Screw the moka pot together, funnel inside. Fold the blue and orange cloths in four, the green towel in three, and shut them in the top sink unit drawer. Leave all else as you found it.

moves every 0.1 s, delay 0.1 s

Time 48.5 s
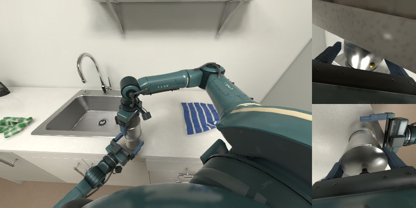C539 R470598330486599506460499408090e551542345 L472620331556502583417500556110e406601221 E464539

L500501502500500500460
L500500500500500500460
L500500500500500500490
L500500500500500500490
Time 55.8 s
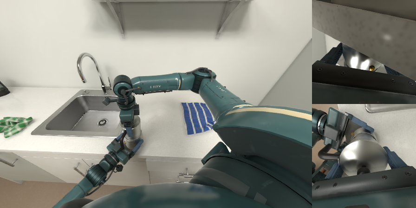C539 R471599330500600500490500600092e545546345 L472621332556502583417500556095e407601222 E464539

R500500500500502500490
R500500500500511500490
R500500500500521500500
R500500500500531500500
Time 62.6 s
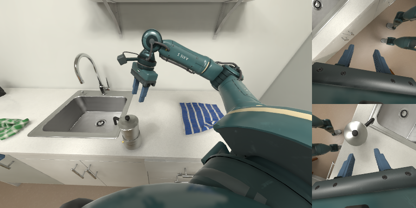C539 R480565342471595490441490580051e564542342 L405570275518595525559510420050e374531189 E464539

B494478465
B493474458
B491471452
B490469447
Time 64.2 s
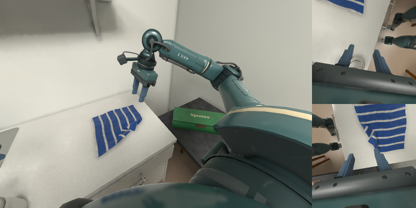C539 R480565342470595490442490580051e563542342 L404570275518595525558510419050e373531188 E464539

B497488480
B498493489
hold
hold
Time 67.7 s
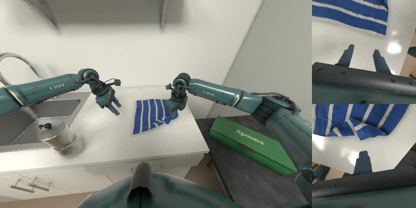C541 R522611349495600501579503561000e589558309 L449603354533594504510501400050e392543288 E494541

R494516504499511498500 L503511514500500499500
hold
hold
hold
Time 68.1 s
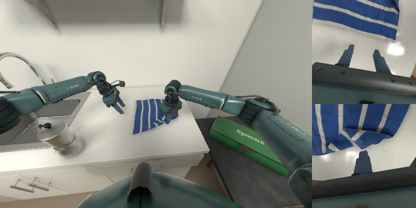C541 R519619351500600499589500546000e582561310 L451609361534594503509499400050e398546293 E494541

R500508500
R500517500
R500522500
R500522500
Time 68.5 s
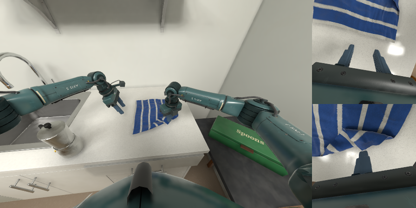C541 R519622351500600500589500546000e582562310 L451609361534594503510500400050e398546293 E494541

R500517500
R500511500
R500505500
hold
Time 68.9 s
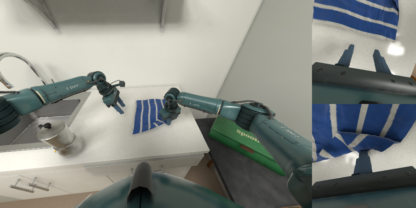C541 R519629351500600500589501546000e581565309 L451609361534594503510500400050e398546293 E494541

R501503500
hold
R501503499
R504503498500497499500
R507502495500493499500
R512502492500488500500
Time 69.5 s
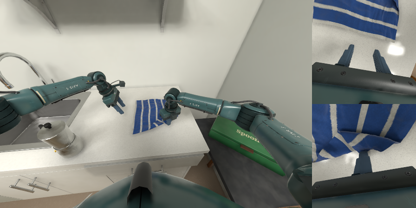C541 R519629351500600500588500548000e582565309 L451609361534594503510500400050e398546293 E494541

R515502489499485500500
R517502488499484499500
R517502488500483499500
R517502488500482500500
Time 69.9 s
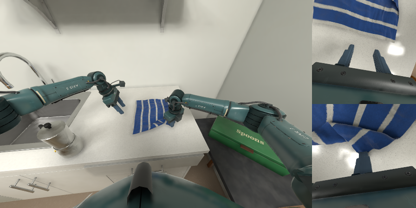C541 R524629347500600500577500564000e588565307 L451609361534594503510500400050e398546293 E494541

R518502488499482500500
R518502488499483499500
R517502488500483499500
R517502488500483499500
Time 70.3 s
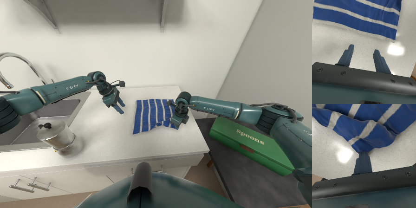C541 R530629343500600500561500580000e595563303 L451609361534594503510500400050e398546293 E494541

R517502488499483500500
R514502490499486500500
R510502492499490499500
R506502495500495499500
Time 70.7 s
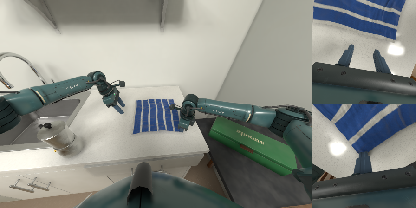C541 R537629338499600500538500593000e602562299 L451609361534594503510500400050e398546293 E494541

hold
hold
hold
R501495502499499500500 L501501501
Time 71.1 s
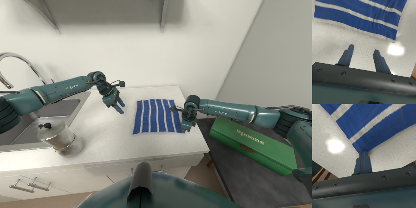C541 R539629337500600501534499594000e603561299 L451609361534594503510500400050e398546293 E494541

R500488506499497502540 L504502502
R497481517500495505540e499489504 L509503505
R495480528501491508540 L514505508500501500500
R492482540501487511537 L520507511500502500500
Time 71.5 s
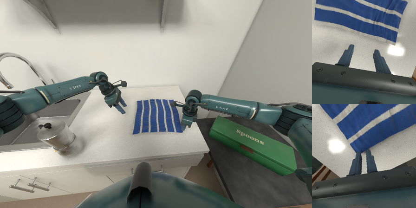C541 R538624342495600500528501596018e603559299 L453610363534594503509500400050e400547294 E494541

R491486548501485513500 L525509512500502500500
R491487552502485514500 L527509513500502500500
R491488549503485514500 L524509513
R493489540504487511500 L520507511501501500500
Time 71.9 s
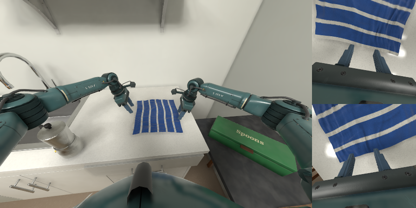C541 R534618362476597498507503600050e597558304 L464614368534594502506499400050e410549299 E494541

R495492530504491508500 L515505508501501500500
R497496516502495505500 L508503504500501500500
hold
hold
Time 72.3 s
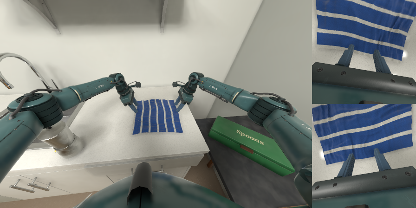C541 R532615372465594498495500600050e589558308 L469616370534594501505500400050e418550302 E494541

hold
hold
R500508500 L500508500
R500516500 L500516500
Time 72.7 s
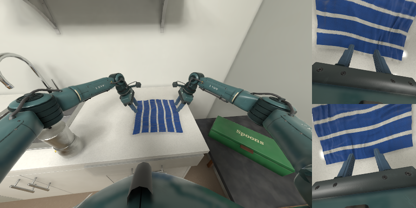C541 R532616372465594498495500600050e589558308 L469616370535594501505500400050e418551303 E494541

R500523500 L500522500
R500524500 L500524500
R500524500 L500524499
R500520500 L501520500
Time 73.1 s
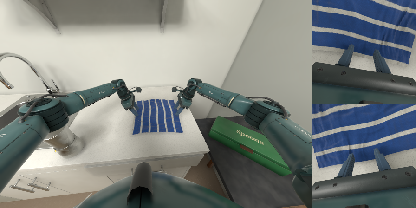C541 R532625372465594498495500600050e588562308 L469625370534594501505500400050e421555302 E494541

R501514500 L500513500
R500508500 L500508500
R500505499500500499500
hold
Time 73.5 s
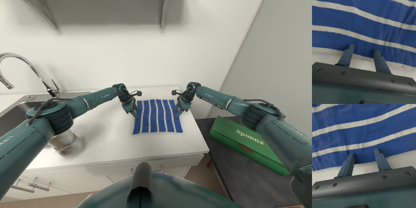C541 R532629373465594498495500600050e586564308 L469630370535594502505500400050e423558303 E494541

hold
L500503500
hold
L500504501
R501505500500500500490 L500505501500500500490
R501505500500500500490 L500505500500500500490
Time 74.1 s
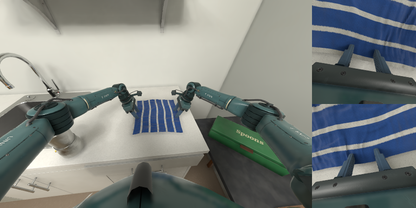C541 R532629373466594498495500600050e586564308 L469630370535594501505500400050e423558303 E494541

R500505500500500500490 L500505500500500501490
L500505500500500501490
L500505500500500500490
R501505500500500499490 L499505501500500500490
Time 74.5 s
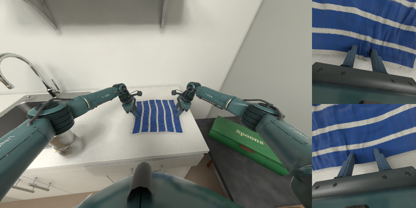C541 R532629373465594498495500600048e586564308 L469630370534594501505500400032e423558303 E494541

R501505500500500499490 L499505501500500500490
R501505500500500500490 L499505501500500501490
R501505500500500500490 L499505500500500501490
R501505501500500499490 L499505500500500500491
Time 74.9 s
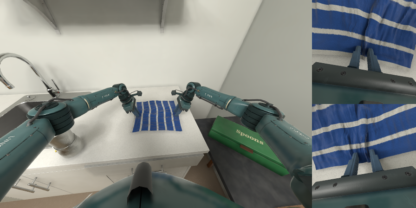C541 R532629372465594498495500600029e586564308 L469630371535594502505500400018e423558303 E494541

R501505501500500499490 L499505500500500500495
R501505500500500500491
R501505500500500500495
R501505500500500499495
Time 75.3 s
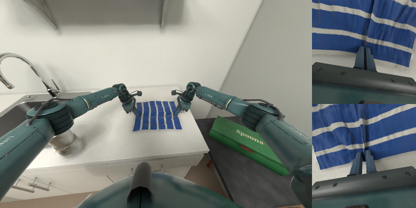C541 R532629373465594498495500600011e586564308 L469630371535594502505500400003e423558303 E494541

hold
hold
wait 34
R501504500 L499503500
R501494500 L499493500
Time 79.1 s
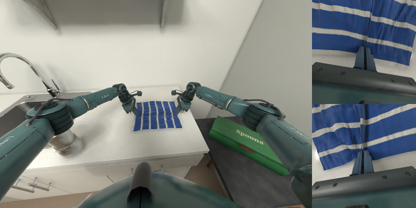C541 R532629373466594499495499600004e586564308 L469630371535594502505500400003e423558303 E494541

R501482500 L499481500
R500466498 L500466498
R500457493 L500457493
R501456486 L500456485
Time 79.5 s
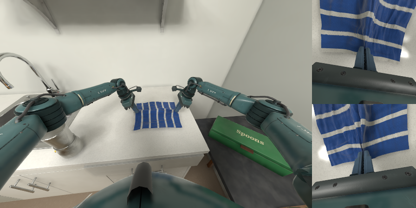C541 R532619371466594498495500600003e588561308 L469620369534594502505500400003e419554302 E494541

R501458478 L501458478
R501461471 L501462470
R502465466500500501500 L502466465
R502473461 L502473459
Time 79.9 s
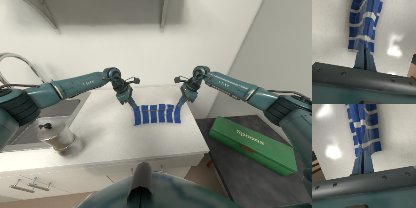C541 R533602361466594499495499600003e598554305 L470603359534594502505500400003e407544299 E494541

R502480457499499500500e515496490 L502480455499499500500e472484483
R501488454e524492481 L502488451
R501494452500498501500e524492479 L502494449499499500500
R502497452 L502498448499498500500
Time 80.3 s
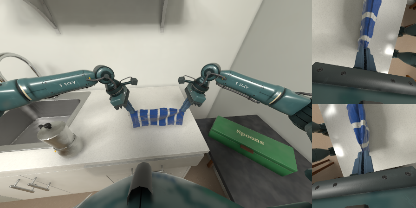C541 R534594343466594499494499600003e608550297 L471594340534594502506500400003e395538291 E494541

R502499452499498500500 L502499448
R501500451499498500500 L502500447500499500500
R501500451499498500500 L502500448500499500500
R502503453 L503503450499499500500
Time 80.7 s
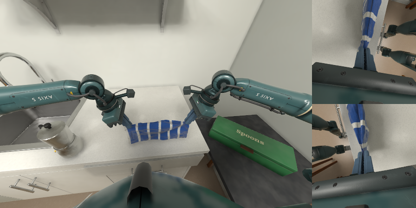C541 R534593322466594498491499600003e617549287 L471594318534594504509501400003e386536283 E494541

R503505456499499500500 L503505454499499500500e491497489
R502507464 L503507462
R502507472 L502507471
R501505485 L501505484
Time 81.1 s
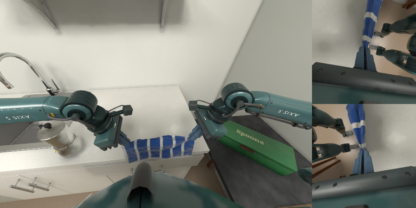C541 R535595305466594497491500600003e623548279 L473595300534594504510501401003e382536278 E494541

R501502495
hold
hold
hold
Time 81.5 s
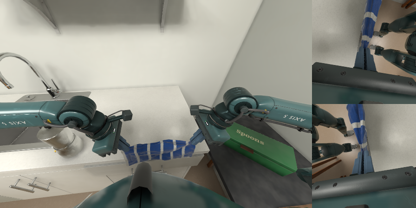C541 R536596303466594497490500600003e624548276 L473596297534594503510500400003e381537277 E494541

hold
hold
L500501500
hold
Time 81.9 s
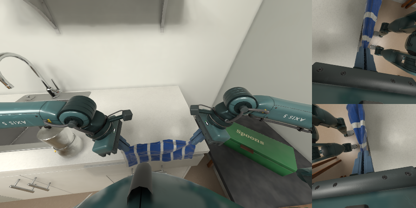C541 R536596303466594497490500600003e624548277 L473596297534594503510500400003e381537278 E494541

hold
hold
hold
hold
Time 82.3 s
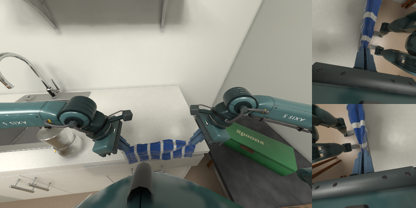C541 R536596303466594497490500600003e624548277 L473596297534594503510500400003e381537278 E494541

hold
hold
hold
hold
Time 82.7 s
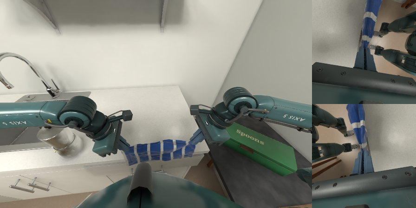C541 R536596303466594497490500600003e624548277 L473596297534594503510500400003e381537278 E494541

hold
hold
hold
hold
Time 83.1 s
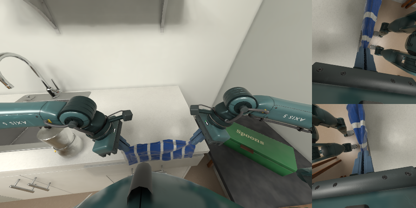C541 R536596303466594497490500600003e624548277 L473596297534594503510500400003e381537278 E494541

hold
hold
hold
hold
hold
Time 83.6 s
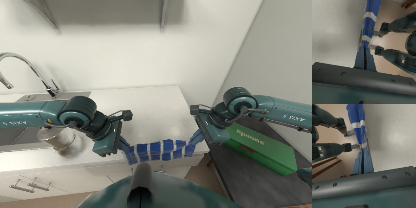C541 R536596303466594497490500600003e624548277 L473596297534594503510500400003e381537278 E494541

R500502501 L500501501
R500509505499500500500 L499508505498500500500
R499516511496500500500 L499516511496500500500
R497521521492499499500 L498521521492500499500
R497524530488500499500 L497523530489500498500
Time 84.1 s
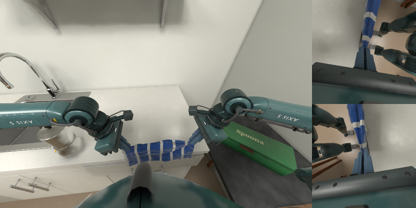C541 R535599305466594494490503600003e623550278 L472600300534594501510497401003e382539279 E494541

R497525537487500499500 L496525537486500498500
R496525539487500498500 L496525540486500499500
R496526539487500498500e470511531 L496525540487500499500
R497526538487500499500e468510529 L496525538488500499500
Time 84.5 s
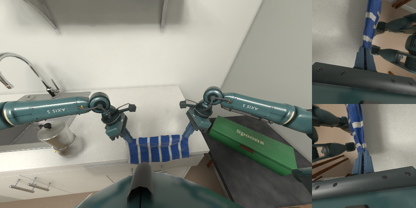C541 R534608317467592479490519598003e614556290 L471609312536592485509481402003e388545285 E494541

R498524536488500499500e467513525 L496524536488499499500
R498522533489501498500e464514524 L497522534489499499500
R498520530489501498500e463510522 L497520531489500499500
R498517526490500499500 L497517527490500499500
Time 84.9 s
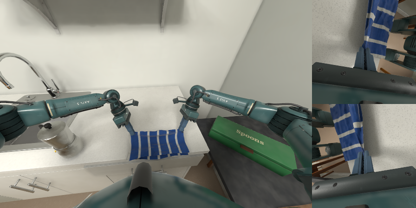C541 R532620334469586459490540591003e599562301 L470621329538586466509460409003e400553293 E494541

R498513521492500499500 L497513521491499500500
R499510516494501499521 L497510516493499500521
R500505509497501499500 L498506509
hold
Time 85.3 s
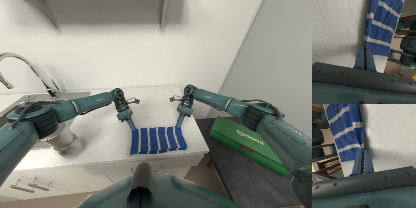C541 R531626343470580448491552585009e585565308 L469627338539580455508448415007e414559299 E494541

hold
R501500501 L500499502
R500496508 L499495508501500500500
R499490514502500500500 L499489514502500500500
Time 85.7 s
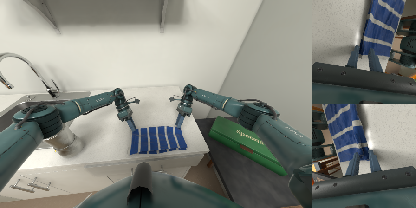C541 R531627344471580448492552585024e583565309 L469627339539580455509448415024e416559300 E494541

R498481517505500500500 L498481516505500501500
R499475516508500501500 L497474515508500501500
R501470511512500501500 L495468507511500501500
R503469504515500502500 L493465499512500502500
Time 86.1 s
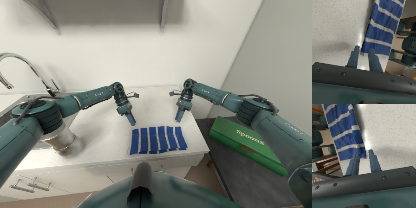C541 R531619351470583453491546588024e582561311 L468620345538583460509454412024e416555301 E494541

R506471499516500502500 L490464490512500502500
R508476496516500502500 L488466485512500502500
R509480495516500501500 L487469482511500502500
R510480494516500502500 L486469481510501503500e469477479
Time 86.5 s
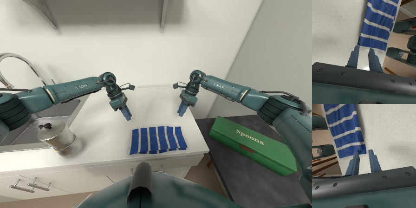C541 R533608351468591473490525596024e596555305 L464605342536590476510471405024e400545295 E494541

R510479494517500502500 L485468480510501503500e471476476
R510479494517500502500e527490479 L486469480511500502500
R510480494516500502500e525490478 L486470481510500502500
R509480495514500502500 L487470484509501502500
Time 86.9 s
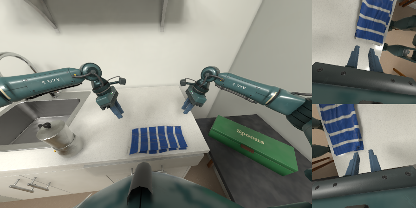C541 R537598349466594497490500600024e609550296 L457591334532594491511487401024e388534285 E494541

R507486495511500501500 L489478486507501502500
R505488497509500501500 L492483490506500502500
R503494499505500500500 L495491494
hold
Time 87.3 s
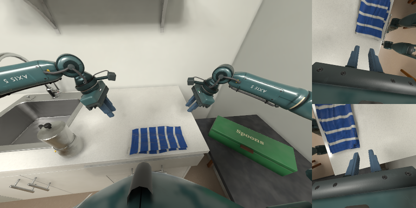C541 R541592347464592514491481598024e616548289 L453581329530595502510499401024e381530276 E494541

L500500500
R500500500
hold
B495502500
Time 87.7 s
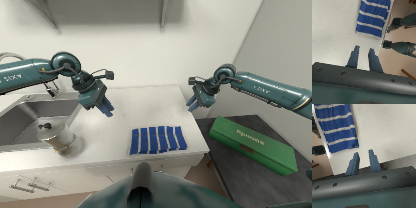C541 R541591347464592515491480598024e617548288 L452580328529596503510500401024e380529276 E494541

B487504500
B477507500
B467510500
B458513500
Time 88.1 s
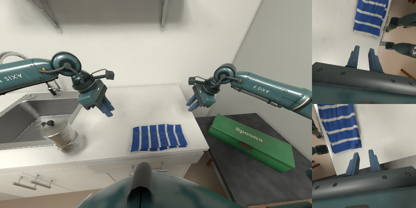C541 R541592347464592515491481598024e617548288 L452580328529596502510499401024e380529275 E494541

B451516500
B446518500
B441519500
B437520501
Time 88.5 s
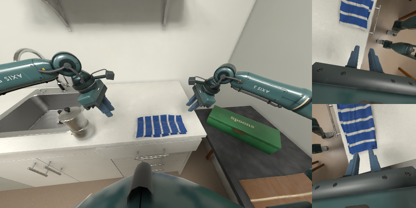C541 R541591347464592515491481598024e617548288 L452580328529596503510500401024e380529276 E494541

B435520501
B434521500
L500500500 B434521500
B437520500
